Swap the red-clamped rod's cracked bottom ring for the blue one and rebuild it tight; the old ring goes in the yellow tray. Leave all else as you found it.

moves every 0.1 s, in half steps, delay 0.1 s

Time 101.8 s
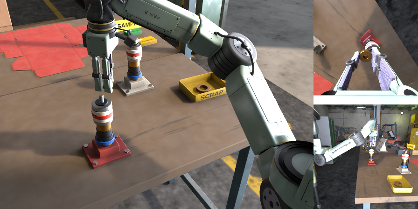C536 R471615427500600500482500402032e552595428

R488500479500490500500
R494500492500496500500
hold
hold
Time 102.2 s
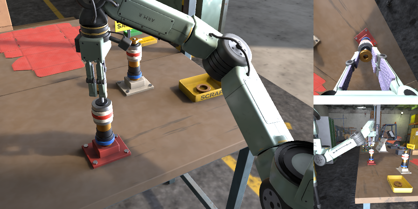C536 R470615424500600500487500401032e550595428

hold
R500510500
R502518499
R501524502
R500524500
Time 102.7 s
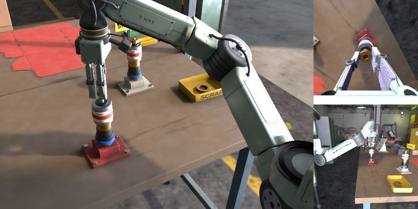C536 R470618424500600500487500401032e551597429

R500516500
R500508500
R500504500
R500502500
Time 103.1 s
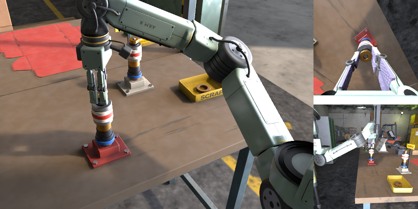C536 R470621424500600500487500401032e551598430

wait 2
R500502500500548500500
R500502500500598500500
R500502500500618500500e517470489
R500502500500618500500
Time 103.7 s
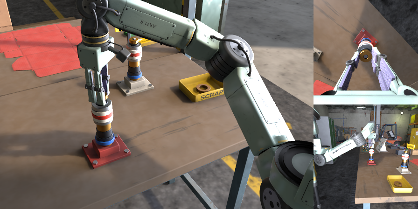C536 R470621424500600500453500411032e552596429

R500502500500620500500
R500502500500620500500e507490496
R500502500501618502500
R500502500500618500500e501502502
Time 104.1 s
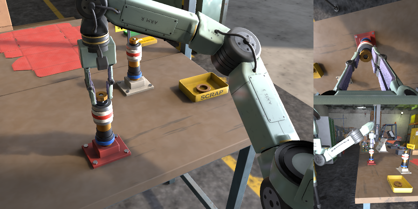C536 R470621424500600500400500490032e555590426

R500502500500620500500e499506503
R500502500500620500500e499510506
R500502500500620500500
R500504500500620500500e501504502
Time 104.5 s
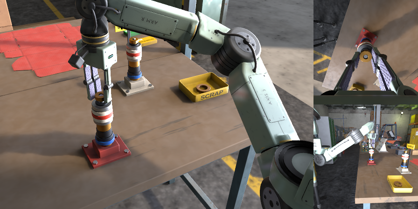C536 R470621424500600500429500571032e554591427

R500504500500620500500e501502502
R500504500500620500500e499506503
R502504499500618500500e503500501
R500504500500622500500e499506503
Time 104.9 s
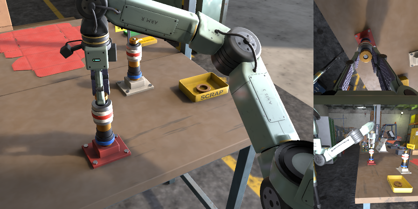C536 R470621424500600500509500600032e555591427

R502504499500618500500e501500502
R502504499500620500500e499504503
R502504499500620500500e503498501
R502504499500622500500e499504503
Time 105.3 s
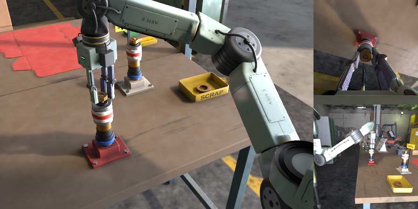C536 R470621424500600500582500557032e555591427

R500504500500622500500
R500504500500618500500e498504501
R500504500500620500500e499504503
R499504498500618500500e498506504
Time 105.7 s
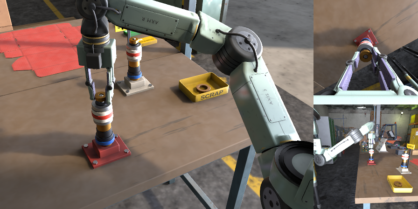C536 R470621424500600500596500471032e555591426

R499504498500618500500
R500504500498610501500
R500504500498568501500
R500504500500526500500
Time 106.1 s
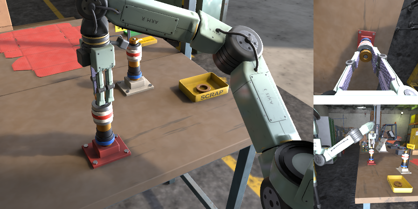C536 R470621424500600500545500411032e556588425

hold
hold
R500500500500500500500
hold
hold
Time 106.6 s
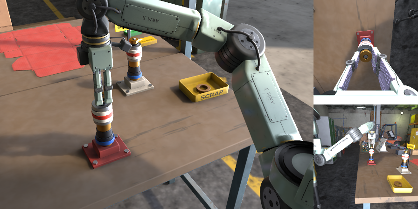C536 R470621424500600500540500408032e556588425

hold
R500502500500448500510
R499504498500398500507
R499504498500378500500
R500500500502380499500
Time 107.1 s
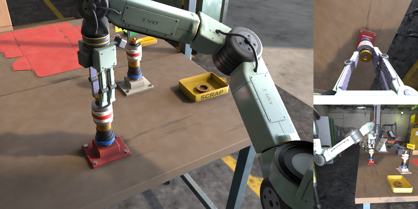C536 R470622424499600500584500445039e555592427

R500500500502378499500
R500500500500376500500
R500500500500380500500
R500500500500380500500
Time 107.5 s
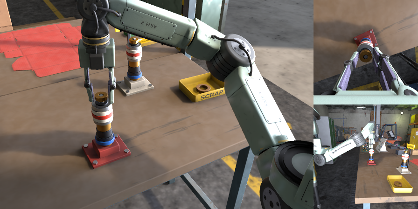C536 R470622424500600500595500532039e552598430

R499500498500378500500
R500500500502376499500
R500500500502376499500e494508502
R500500500500378500500e497500499
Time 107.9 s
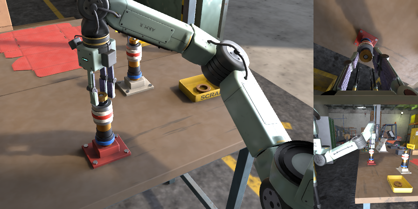C536 R470622424500600500533500594039e550601431

R500500500499380498500e499498498
R500500500500376500500e497498499
R500500500500376500500e500498500
R500500500500378500500e500500500
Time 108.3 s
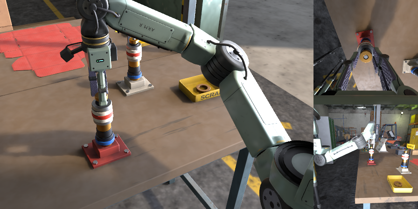C536 R470622423500600500447500585039e550601431

R500498500500380500500e499498498
R500498500500380500500e499498498
R500500500500380500500e500500500
R498500501500380500500e500500500
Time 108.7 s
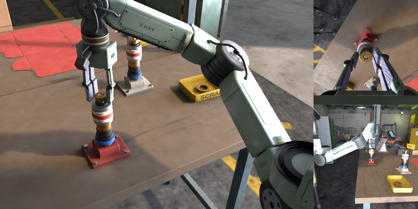C536 R470621424500600500401500512039e550601431

R498500501500378500500e500500500
R500500500500378500500e500500500
R500500500500378500500e500500500
R500500500500396500483e500498500
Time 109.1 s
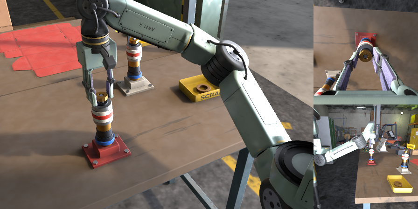C536 R470621424500600500429500430039e550601431

R500500500500478500500
R500500500500568500500
R500500500500614500500
R499500498500622500500
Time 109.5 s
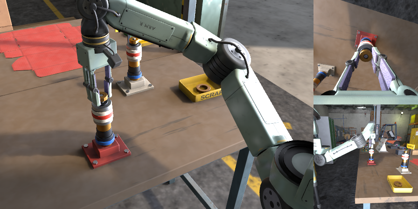C536 R470621424500600500413500450032e551598430

R499500498500622500500
R499500498500622500500e514466485
R499500498500622500500
R499500498500622500500e508482490
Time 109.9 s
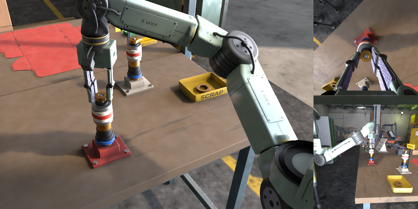C536 R470622424500600500407500537032e554592427

R497500499500622500500e501492494
R497500499500622500500e498504501
R497500499500620500500e499500498
R497500499500622500500e497504502
